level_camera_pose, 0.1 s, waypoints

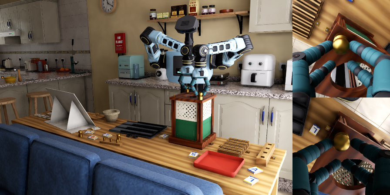R 243 254 1519, 0 100 1, 100 0 -8, 26, tips 19 -21 130, 19 22 131, -19 9 127, -19 -8 127. L 282 254 1334, 0 100 0, -99 0 10, 23, tips 19 19 131, 19 -20 131, -19 -18 130, -19 18 130. Base. Camera 556, -1 20 98, 100 2 0
R561564630500600501600500492026t500500500i500500500m500500500r500500500 L570563584500600500401500510023t500500500i500500500m500500500r500500500 B500500500

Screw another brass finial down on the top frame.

R561564630500600501600500491039t500493500i500505500m500517504r500482504 L569563584500600500400500490005t500477488i500538477m500534480r500466480
